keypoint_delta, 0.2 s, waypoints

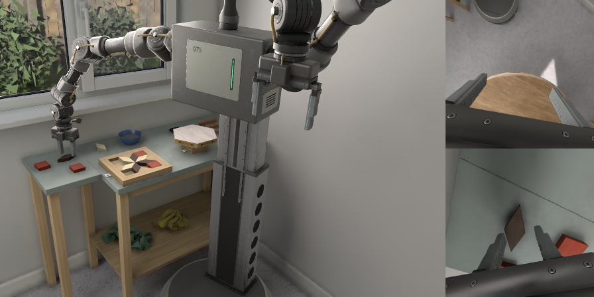R -670 852 1642, 0 100 0, 97 0 -23, 51. L 142 289 774, 0 100 0, 84 0 -55, 110. Base. Camera 892, 3 43 90, 100 -6 0

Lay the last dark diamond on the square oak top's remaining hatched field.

R493515503497499502497501501 L501500500 B500500501
